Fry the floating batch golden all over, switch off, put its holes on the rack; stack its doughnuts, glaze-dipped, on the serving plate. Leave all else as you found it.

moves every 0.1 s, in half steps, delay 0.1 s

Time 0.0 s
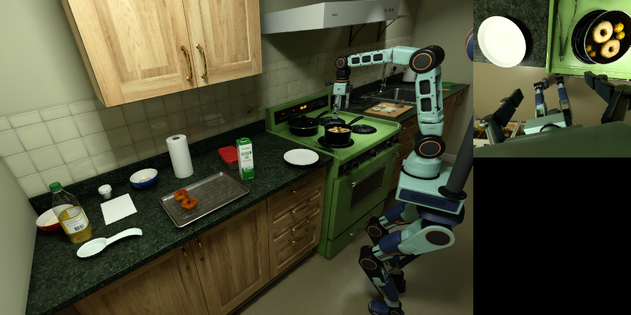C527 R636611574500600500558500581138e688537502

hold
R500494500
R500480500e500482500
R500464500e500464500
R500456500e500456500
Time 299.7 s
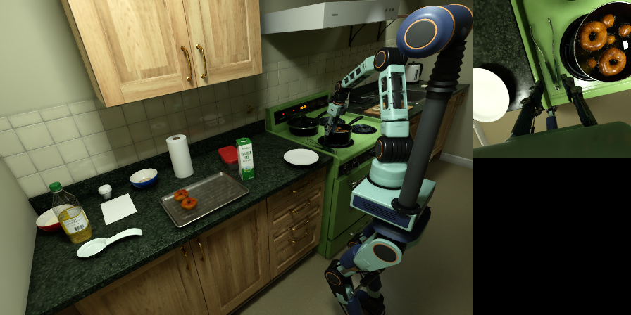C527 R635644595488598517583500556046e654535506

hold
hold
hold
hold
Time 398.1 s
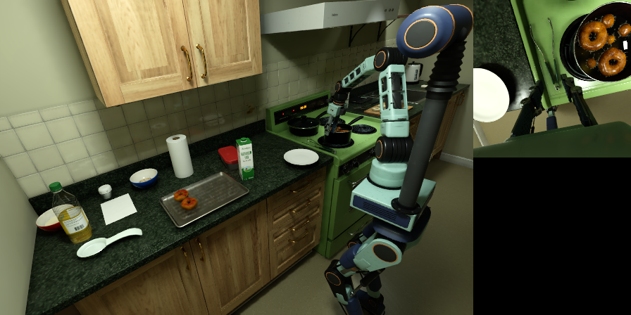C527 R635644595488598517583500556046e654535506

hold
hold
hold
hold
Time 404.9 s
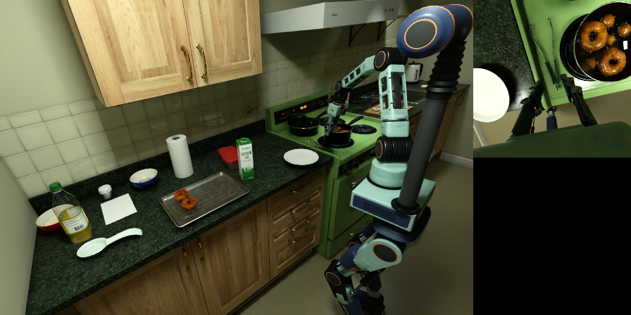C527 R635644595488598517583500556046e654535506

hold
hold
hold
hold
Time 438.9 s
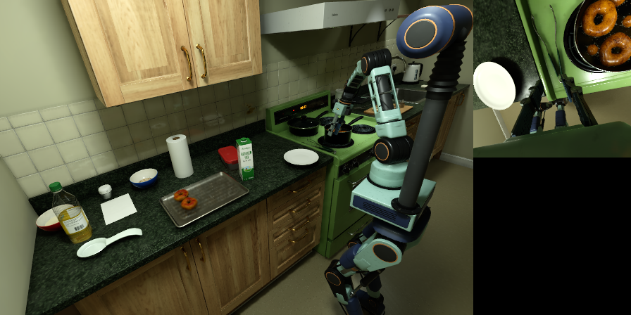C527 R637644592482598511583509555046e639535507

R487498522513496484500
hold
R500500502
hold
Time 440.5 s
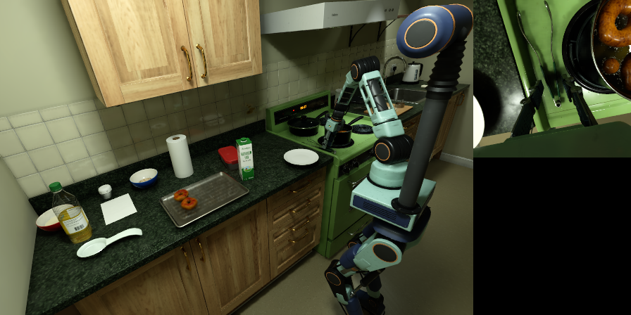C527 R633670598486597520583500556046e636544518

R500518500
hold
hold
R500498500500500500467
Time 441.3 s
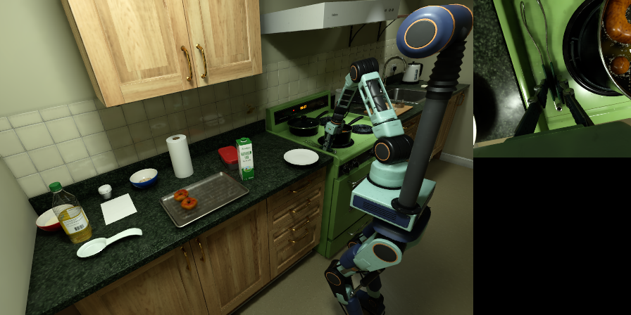C527 R633673598486597520583500556017e636545519

hold
hold
R500500500500500500495
hold
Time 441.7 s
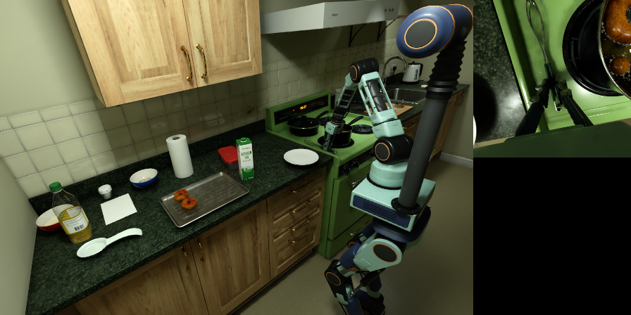C527 R633673598486597520583500556016e636545519

hold
hold
hold
hold
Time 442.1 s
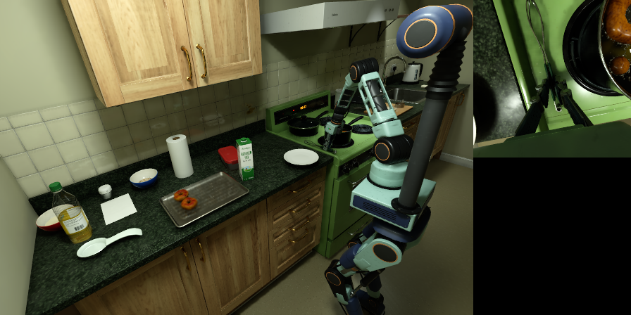C527 R633673598486597520583500556016e636545519

hold
hold
R500476500
R502450498
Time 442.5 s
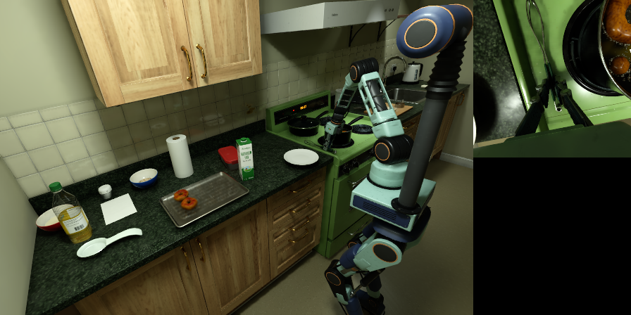C527 R633671598486597520583500556016e636544518

R508434493499494494500
R515430487499488485500
R524434485496482479500
R530442484495476474500
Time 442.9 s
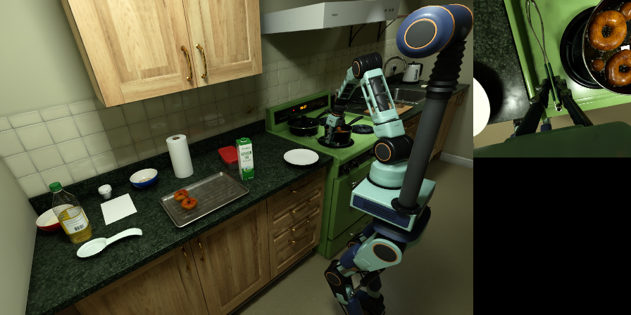C527 R637656595493598519577493563016e634538510

R533448489494474472500
R530446494494476472500
R527442499494476470500
R526440503494474470500
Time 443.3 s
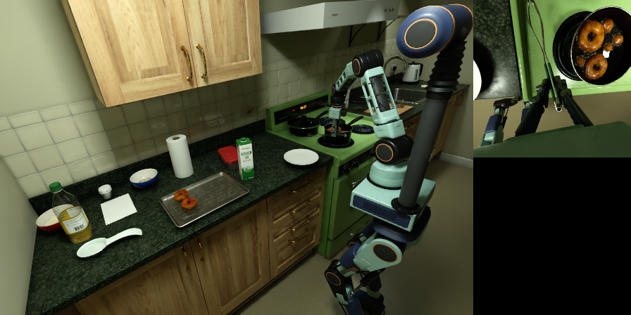C527 R643644594511598515561481577016e631535505

R523442507494474470500
R520444510494476472500
R519442514494476470500
R515442517494476470500
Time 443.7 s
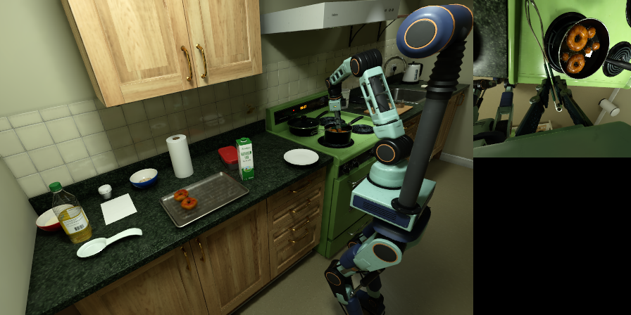C527 R648631596530594514540474588016e628535503

R510444519494478470500
R508444518494478470500
R506446520494476470500
R506446522494476470500
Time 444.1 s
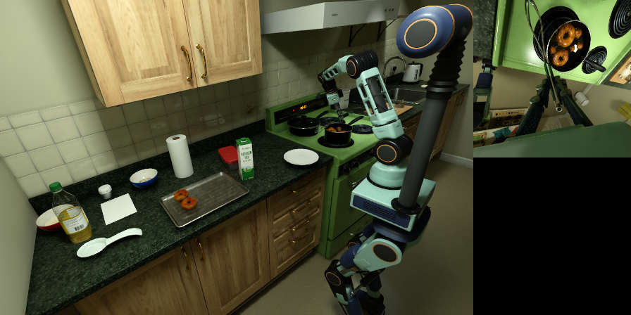C527 R650618600548586517518472594016e624536503

R501450523496478471500
R499454522496478471500
R494456521494478470500
R494458521494478470500
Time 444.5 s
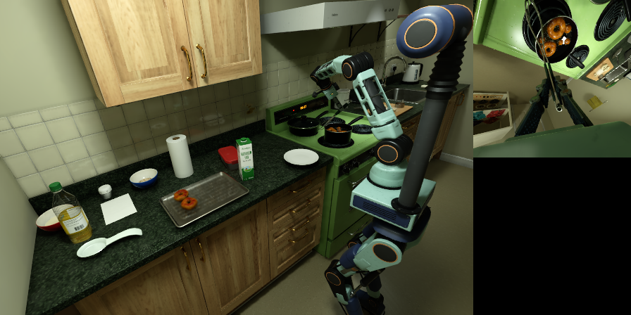C527 R650608605562575523495474596016e619538503

R492462519496478471500e473508492
R490464518496476469500
R487468516496476469500
R487474514496478469500
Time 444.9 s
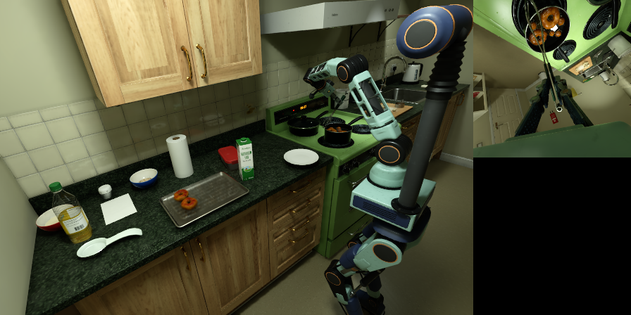C527 R647600609573560533473481594016e614539501

R487478512496478469500
R486482509496478471510
R486488507498478471509
R487494505498476471500
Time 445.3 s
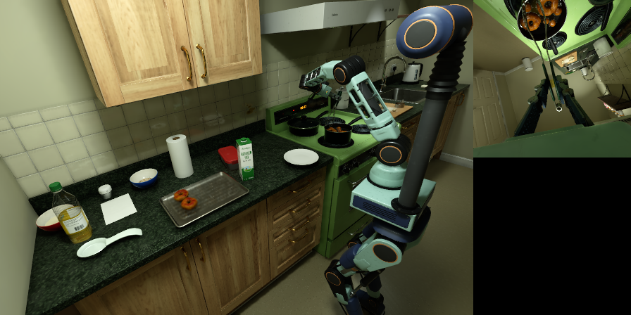C527 R645596611579543545454492589027e610539498

R485502501498476471497
R489508494497478473500
R500518490498484481500
R509526488500492490500
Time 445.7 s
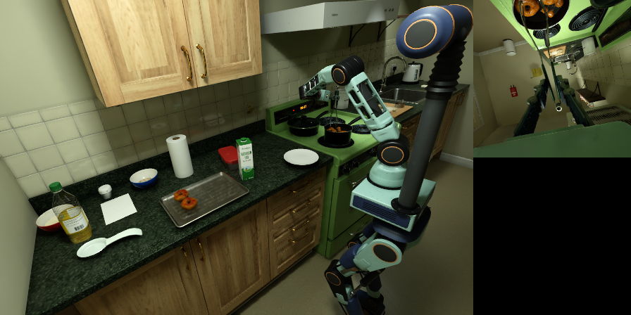C527 R642598610577529557440503580025e607539494

R510518492501498496500
R503506496
hold
hold
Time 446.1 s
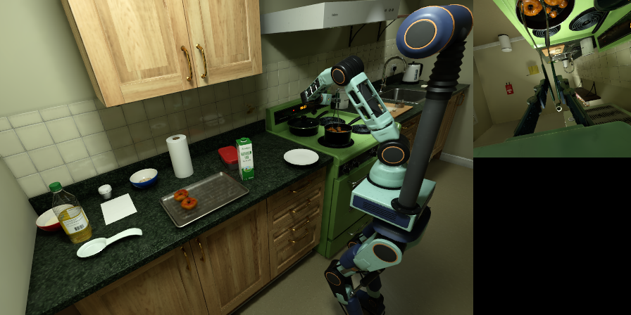C527 R644600609577527558439504579025e607539493

hold
hold
hold
hold
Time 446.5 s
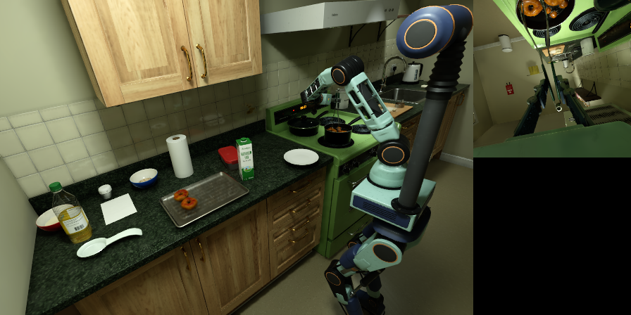C527 R644600609577527558439504579025e607539493

hold
R515504515
R529512528
R529532527
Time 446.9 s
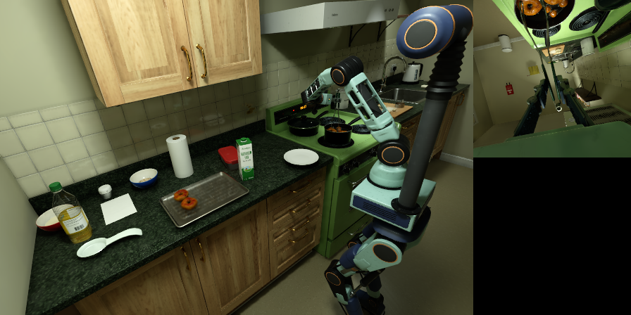C527 R647602612577527557440504580025e606540496

R517546516500498500500
R507552506
R502550500
R500544498
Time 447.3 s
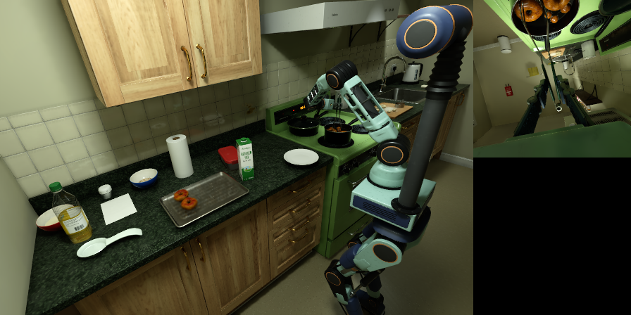C527 R649612614577527558439504579025e603545500

R500538498
R500522500
R500508500
hold
